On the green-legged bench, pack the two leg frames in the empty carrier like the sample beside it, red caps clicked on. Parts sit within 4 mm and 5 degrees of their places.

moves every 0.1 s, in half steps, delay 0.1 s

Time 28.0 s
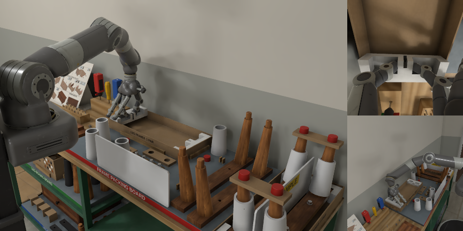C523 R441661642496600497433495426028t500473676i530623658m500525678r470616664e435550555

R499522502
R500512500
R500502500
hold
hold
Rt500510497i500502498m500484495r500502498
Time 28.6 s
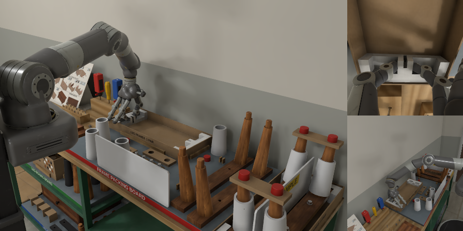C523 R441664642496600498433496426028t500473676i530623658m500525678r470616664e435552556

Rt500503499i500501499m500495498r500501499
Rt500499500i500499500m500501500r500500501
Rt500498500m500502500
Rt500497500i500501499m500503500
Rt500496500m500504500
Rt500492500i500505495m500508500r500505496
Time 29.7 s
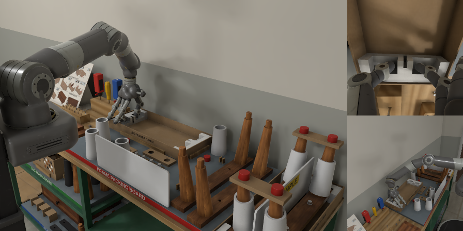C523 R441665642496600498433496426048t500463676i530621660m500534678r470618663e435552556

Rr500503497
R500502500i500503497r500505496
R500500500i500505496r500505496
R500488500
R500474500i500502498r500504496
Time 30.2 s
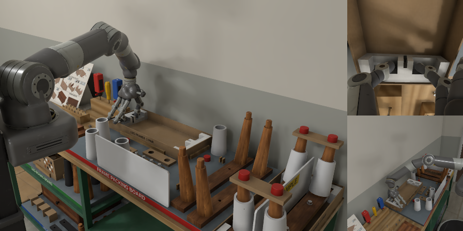C523 R441665642496600498433496426048t500463676i530623659m500535678r470620661e435552556

R500458500
R501454498r500503497
R501458498r500503497
R500468500
R500482500
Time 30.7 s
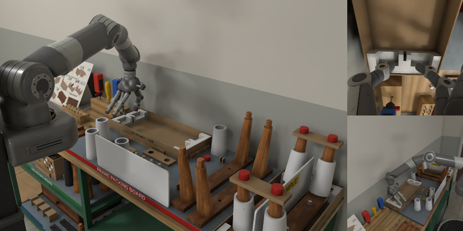C523 R441655642496600498433496426048t500463676i530625657m500535678r470621660e435545554

Rr500503497
R500500500
Rr500503497
Rm500501500r500505495
Rt500492503i500495504m500508502r500501499
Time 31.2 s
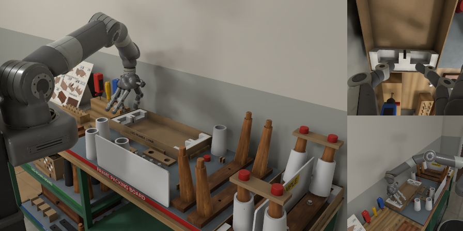C523 R441652642496600498433496426048t500463676i530625657m500535678r470619662e435544554

Rt500475506i500485512m500526505r500491507
Rt500457503i500475517m500538503r500480512
Rt500454497i500474516m500545497r500481511
Rt500469495i500480510r500482508
hold
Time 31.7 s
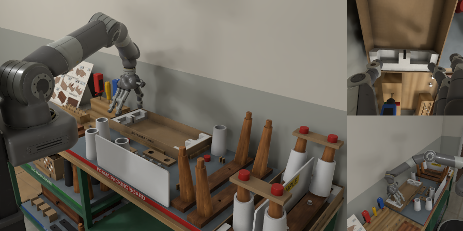C523 R441652642496600498433496426125t500426681i530602673m500574682r470599676e435544554

Rt500491497
Rt500493498
R501498496t500501499i500495501m500496500r500497500
R506492485499506502500t500511500i500487501m500488500r500488500
R514482470500516503500i500488500m500489500
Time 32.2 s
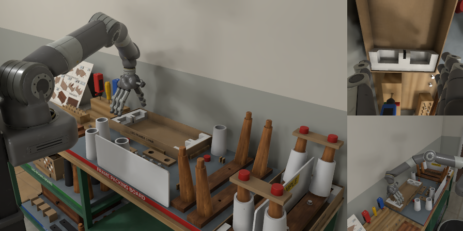C523 R441652642496600497433496426152t500410677i530588678m500586679r470587679e436542553

R524476446502526504500t500509499i500490499m500490499r500490499
R530474423502536504500t500508499i500490499m500490499r500490499
R538472409502544504500t500507500i500489500m500489500r500489500
R540470403501546506500t500507500i500488500m500488500r500488500
R539470400500548507500t500507499i500488500m500488500r500488500
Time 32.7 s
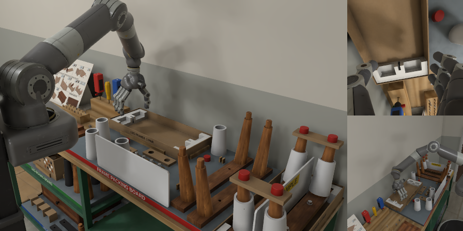C523 R449645623493600502413495451119t500425676i530568678m500568678r470568678e446520537

R541470401500548507500t500508499i500488500m500488500r500488500
R541472401501546506500t500508499i500488500m500488500r500488500
R538472402501546506500t500509500i500488500m500488500r500488500
R538472402501546506500t500510500i500488500m500488500r500488500
R540472403500548507500t500511500i500489500m500490500r500489500
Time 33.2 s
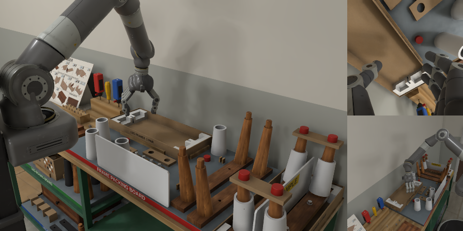C523 R460637596490599508401490495089t500436676i530549678m500549678r470549678e450501516

R540472403500548507500t500511500i500495500m500495500r500495500
R540470403501546506500t500511500i500496500m500497500r500496500e487452429
R538470402501546506500t500512500e482454433
R538472402501546506500t500501500i500499500r500499500
R541474401501548506500t500504500i500496500m500496500r500496500
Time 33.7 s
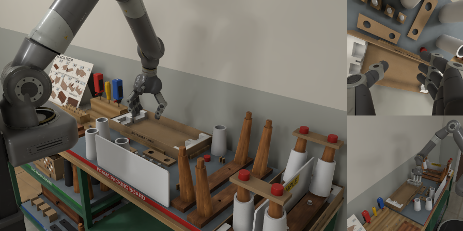C523 R471629569490598515409485540066t500452676i530541678m500541678r470541678e447488496

R540472403502548504500t500505500i500499500m500499500r500499500
R538472402503546502500t500505500
R538472402503546502500t500501500
R538472402503546502500t500502500i500501500r500501500
R537472404504546501500t500502500
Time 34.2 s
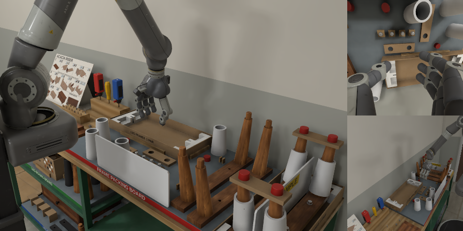C523 R481622544495597522434480572062t500455676i530540678m500540678r470540678e440481482

R537472404504546498500
R537472404504548498500
R537472404504548498500
R537472404504548498500
R537472404504546498500
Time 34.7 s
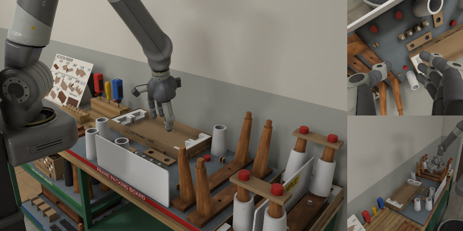C523 R492614517507596526472476593060t500457676i530540678m500540678r470540678e428474470

R537472404504546498500
R537472404503548500500
R537472404504548498500
R539472405504546498500
R537472404504548498500
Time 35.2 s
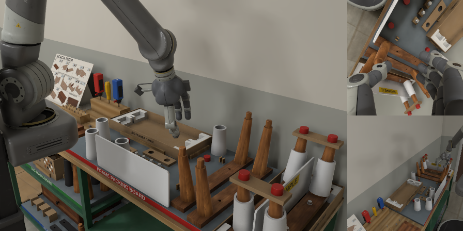C523 R504606488522594524520471594060t500457676i530540678m500540678r470540678e417472465

R538474402504548498500
R539474405504546498500
R537480406504546498500
R534494414502544497500
R523528447501528498500
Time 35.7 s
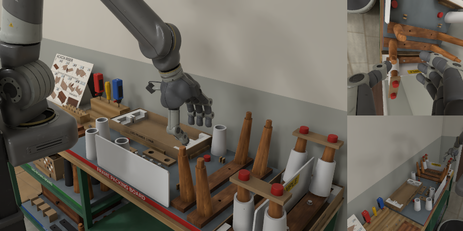C523 R513599464532593518555467576060t500457676i530540678m500540678r470540678e417471463

R510562483500510500500
R506566499498502499500
R502550504
R499526504
hold
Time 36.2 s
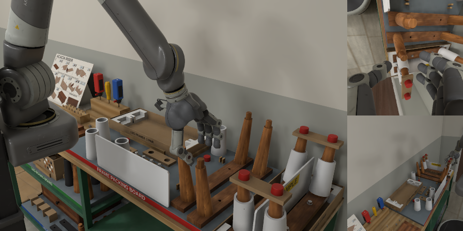C523 R517612457534593514565466568060t500457676i530540678m500540678r470540678e428474459

hold
hold
R502518504
R504536505
R505550506
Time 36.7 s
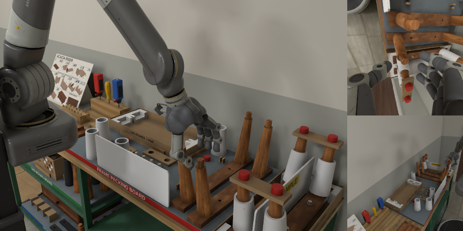C523 R518616457535593514564466569060t500457676i530540678m500540678r470540678e432476458

R507556507
R506558509
R507558507
R507560507
R506558509
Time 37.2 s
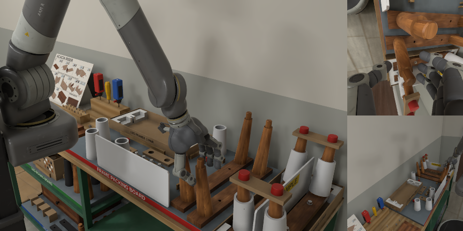C523 R519631459534593514564466569060t500457676i530540678m500540678r470540678e443482452

R507552507
R507544507
R504534505
R502524504
R500512503
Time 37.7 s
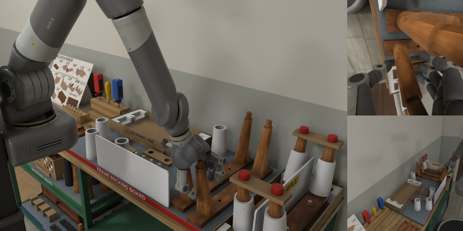C523 R521644461535593514564466569060t500457676i530540678m500540678r470540678e454492441

hold
hold
hold
Rt500505500i500495500m500495500r500495500
hold
Rt500505500i500495500m500495500r500495500
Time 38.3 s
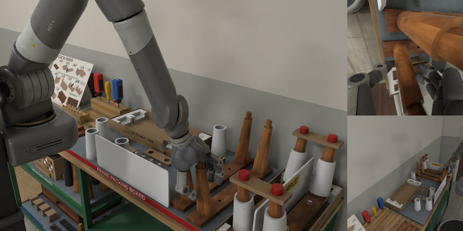C523 R521645461535593514564466569054t500460676i530537678m500537678r470537678e454492440

Rt500505500i500495500m500495500r500495500
Rt500505500i500495500m500495500r500495500
Rt500505500i500495500m500495500r500495500
Rt500506500i500495500m500495500r500495500
Rt500506500i500495500m500495500r500495500
